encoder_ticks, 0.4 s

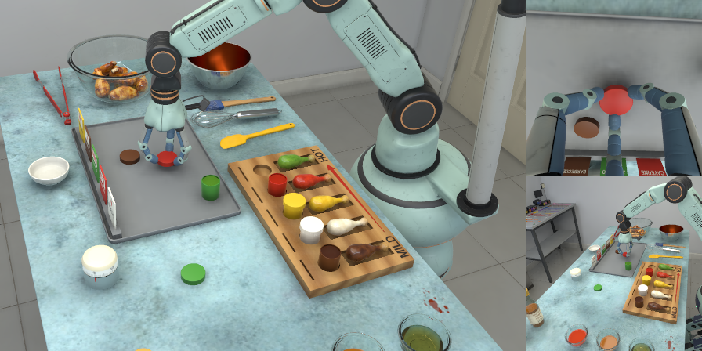R joints 16 25 89 3 56 -79, 498 -142 31, 0 0 -100, 47 88 0, 38, tips 0 -24 145, 25 14 146, -25 15 146. Torso joints 216. Base. Camera 822 978 871, -36 -71 -61, -91 41 7
2227,2336,3060,2087,2690,1146,38,0,-24,145,25,14,146,-25,15,146,216,0,0,2048

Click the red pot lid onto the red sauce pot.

2189,2212,3163,2080,2710,1191,24,0,6,128,-15,-8,117,15,-8,117,216,0,0,2048
